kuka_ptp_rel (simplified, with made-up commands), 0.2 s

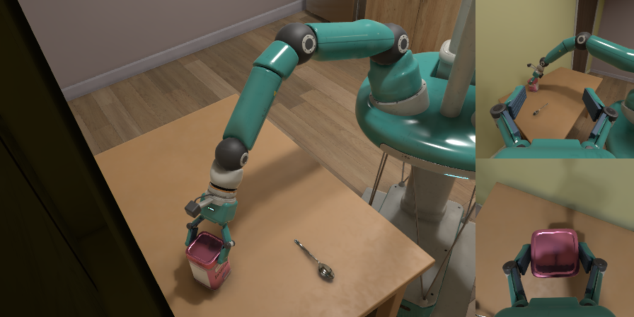R joints 16 57 66 157 -19 -2, 732 -362 102, 59 -3 -81, -4 -100 1, 79. L joints 12 8 133 78 69 33, 401 72 395, 26 -96 -7, -97 -25 -7, 96. Torso joints 512. Camera 1115 51 890, -58 -44 -68, -53 85 -10

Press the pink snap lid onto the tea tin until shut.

R: PTP_REL {A1 0.00, A2 0.01, A3 0.04, A4 -0.05, A5 0.05, A6 0.05}
R: GRIP(64.0)
